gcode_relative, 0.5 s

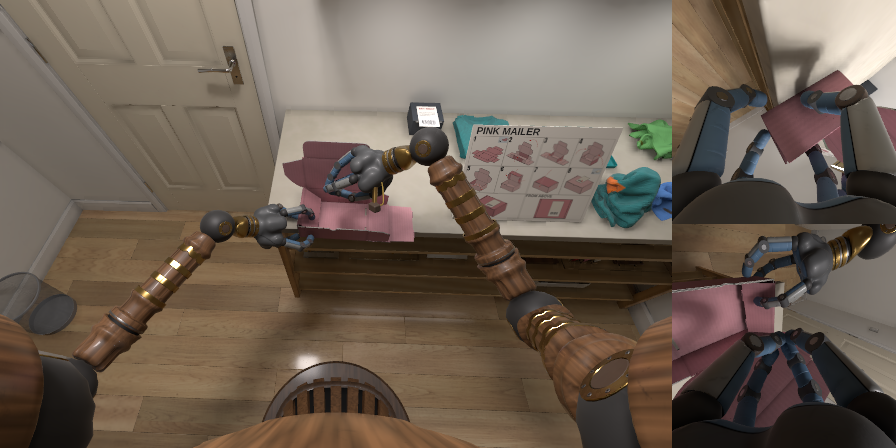R 636 9 1017, 14 74 -65, 68 41 61, 0, tips 0 -9 180, 12 1 182, -2 9 180, -25 0 179. L 611 107 845, 38 -66 -64, 87 50 1, 72, tips 0 45 179, 46 0 179, 0 -46 179, -46 0 179. Base. Head 0 58. Camera 104 1 1678, 53 0 -85, 0 -100 0

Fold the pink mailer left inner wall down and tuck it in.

T1 G91 G1 X23.3 Y2.4 Z-77.6 A2.2 B5.0 C-7.1 S0.0
T1 M100 (thumb) 0.0 -1.1 -0.4
T1 M100 (ring) 7.5 0.0 0.4
T2 G91 G1 X0.0 Y0.0 Z0.0 A0.0 B0.0 C0.0 S71.2
